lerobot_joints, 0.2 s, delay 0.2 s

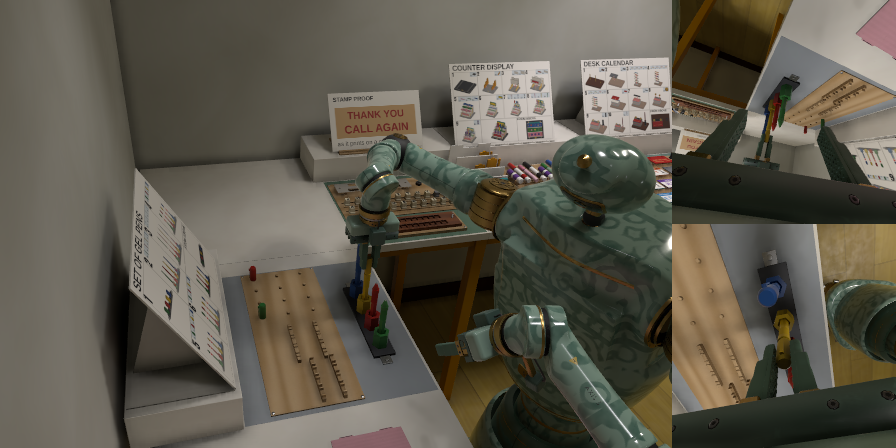R joints 112 84 -85 135 -123 123 113, 365 -345 147, 0 -1 -100, -97 24 0, 15. L joints 90 38 -65 130 115 -76 21, 385 -7 197, -2 -71 -71, 100 -2 0, 80. Torso joints 220. Base. Camera 990 510 901, -45 -72 -53, -87 50 5
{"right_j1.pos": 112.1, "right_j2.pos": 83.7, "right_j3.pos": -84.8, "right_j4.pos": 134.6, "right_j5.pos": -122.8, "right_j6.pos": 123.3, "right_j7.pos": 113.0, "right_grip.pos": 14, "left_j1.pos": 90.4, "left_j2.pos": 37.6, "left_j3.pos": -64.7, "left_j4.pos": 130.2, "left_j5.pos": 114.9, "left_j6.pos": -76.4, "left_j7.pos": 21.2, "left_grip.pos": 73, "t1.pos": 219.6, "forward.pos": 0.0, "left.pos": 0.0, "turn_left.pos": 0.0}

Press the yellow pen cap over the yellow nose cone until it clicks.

{"right_j1.pos": 110.1, "right_j2.pos": 84.1, "right_j3.pos": -85.6, "right_j4.pos": 134.7, "right_j5.pos": -123.2, "right_j6.pos": 120.4, "right_j7.pos": 114.2, "right_grip.pos": 0, "left_j1.pos": 90.5, "left_j2.pos": 37.4, "left_j3.pos": -64.8, "left_j4.pos": 130.0, "left_j5.pos": 114.9, "left_j6.pos": -76.4, "left_j7.pos": 21.2, "left_grip.pos": 73, "t1.pos": 219.5, "forward.pos": 0.0, "left.pos": 0.0, "turn_left.pos": 0.0}
